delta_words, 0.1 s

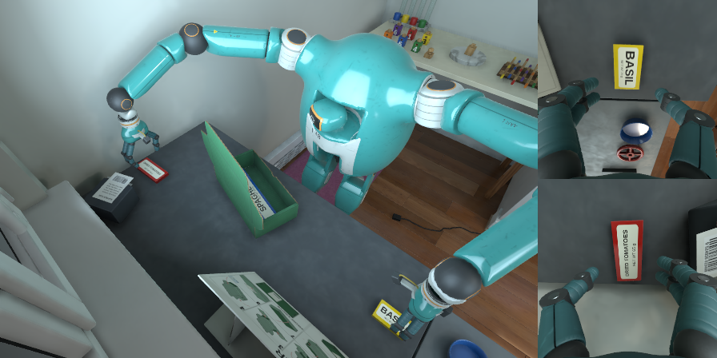R -442 747 735, 0 100 0, -61 0 -79, 81, tips 0 -49 146, 12 48 147, -12 48 147. L 344 750 197, 0 100 0, 68 0 73, 78, tips 0 48 145, 12 -47 147, -12 -47 146. Base. Camera 838, 0 77 64, 100 -1 0

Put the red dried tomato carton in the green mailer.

R down 7 open 1t500500500i500500500m500500500 L right 0 open 1t500500500i500500500m500500500 B500500500
